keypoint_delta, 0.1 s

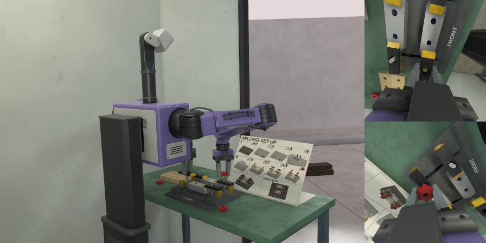R 185 494 1658, 0 100 0, -97 0 -23, 38. L 5 497 1719, 0 100 0, -73 0 -68, 30. Base. Camera 613, -1 13 99, 100 4 0

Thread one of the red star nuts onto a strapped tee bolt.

R500500500464499490537499508 L498502502522500520479500479 B500500500
